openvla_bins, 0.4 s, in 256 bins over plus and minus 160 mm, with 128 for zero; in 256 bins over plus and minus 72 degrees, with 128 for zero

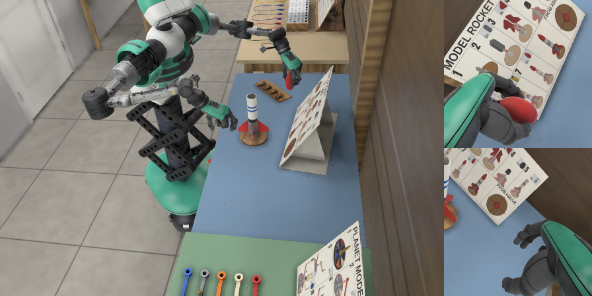R 0 -79 1503, 10 74 67, 99 -2 -13, 59, tips 15 10 125, 23 83 126, 7 84 126, -10 40 66, -21 39 60. L 318 -310 1837, 11 74 67, -58 -50 64, 35, tips 15 -21 124, 24 -71 126, 6 -71 125, -10 -42 56, -22 -42 51. Base. Camera 1193, -10 -74 -67

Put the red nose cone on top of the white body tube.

128 128 128 128 128 128 157 128 128 128 128 128 128 128 128 128 128 128 128 128 128 128 80 130 72 128 128 128 54 128 128 128 128 128 128 128 128 128 127 128 128 128 128 128 128 128 128
